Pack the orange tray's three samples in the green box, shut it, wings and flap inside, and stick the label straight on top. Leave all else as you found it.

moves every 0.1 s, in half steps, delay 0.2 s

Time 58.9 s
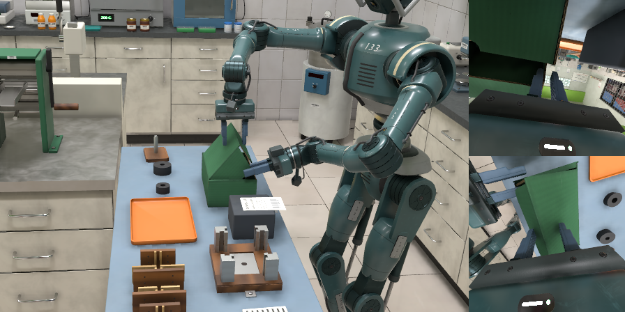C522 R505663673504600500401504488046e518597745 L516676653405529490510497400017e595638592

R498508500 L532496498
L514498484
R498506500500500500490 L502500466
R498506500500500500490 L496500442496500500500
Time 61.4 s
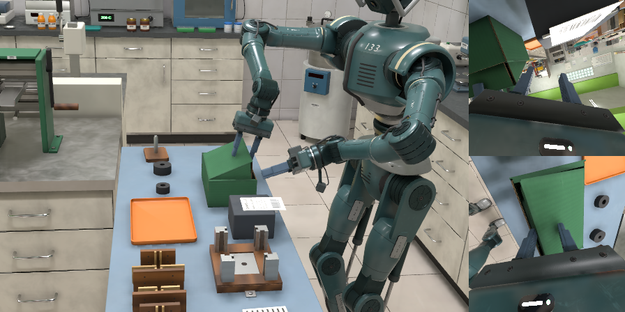C522 R512675673479598497403478487046e518597746 L527671635406533490490447416051e608621579

R516528502506500466500 L528500474466512492500e530476486
R510528502504500470500 L530500472466512492500
R506526502504500478500 L530502472466514492500
R504522502502500486500 L530506476466514492500
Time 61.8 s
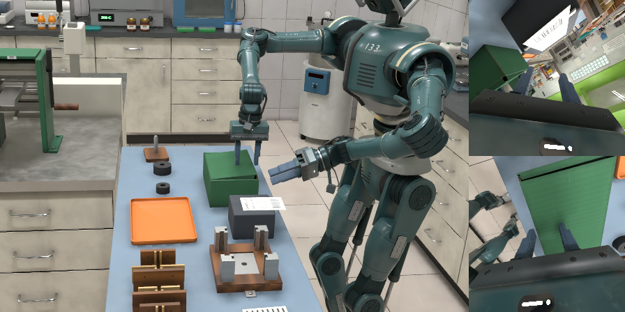C522 R515680674503600500401503486046e518604745 L533671629407536489479428434051e615616575

R504516502502500492500 L528508478466512492500e542498492
R504514502 L526510480466514492500
R502502502 L524514482466514492500e538502496
R498488502 L522516486466514492500e528502498
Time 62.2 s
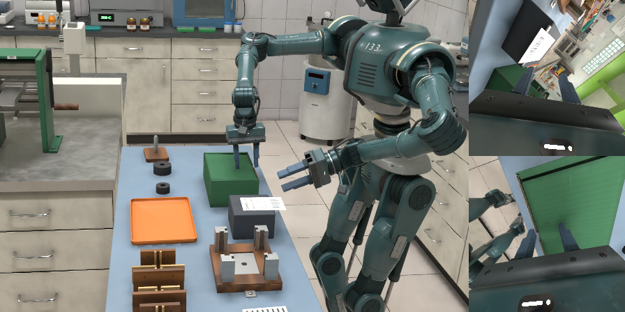C522 R515681674509600501401509486046e518606745 L540672624408539490469415458051e623614574

R476474504500500500500 L524518490466514492500e522500498
R448466502500500504500 L524518492466514492500e522502498
R422468504500500508500 L520516494472512492500e522506500
R408470504498500510460 L514514496480510494500
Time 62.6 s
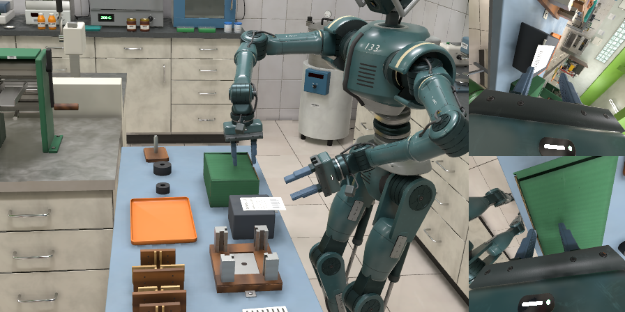C522 R510677674508600501401508486046e518604745 L545676622409541489461409484051e629614573

R410472506498500510460 L506508498490504498500
R420476506500500508460 L502502498496500500500
R440482502500500506467 L500500500
R460488502
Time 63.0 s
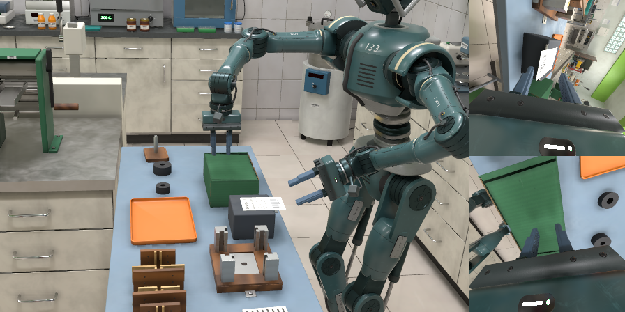C522 R492671676502600500401502486024e519602743 L547678621410542489458409495051e631615573

R482494502500500504500
R494498500
hold
hold
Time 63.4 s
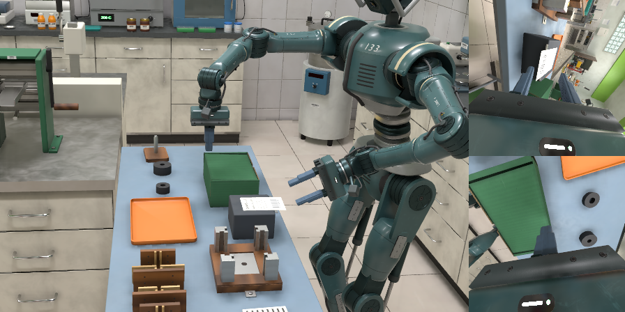C522 R486669676500600500401500486000e519602742 L547678621410542489458409495051e631615573

L488510502500502500500
L476518504
L468520504
L466518500
